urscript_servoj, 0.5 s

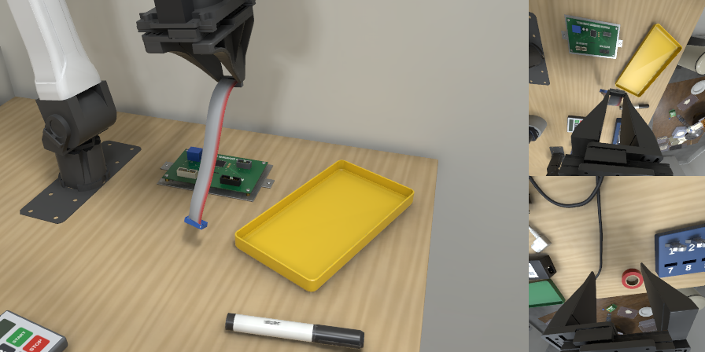R joints 2 28 71 83 92 0, 400 -297 915, -5 -4 -100, -4 100 -4, 75. L joints 10 -13 100 86 92 -81, 289 310 991, 12 1 -99, 99 -1 12, 24. Camera 528 -205 1235, -30 77 -56, 94 35 -1
servoj([0.0293, 0.4895, 1.2454, 1.4564, 1.6104, -0.0074]) # right
rq_move(0) # right
servoj([0.1701, -0.2275, 1.7534, 1.5002, 1.6011, -1.4156]) # left
rq_move(174) # left

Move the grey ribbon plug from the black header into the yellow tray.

servoj([0.0653, 0.0541, 1.4694, 1.5028, 1.5905, -1.7577]) # left
rq_move(208) # left
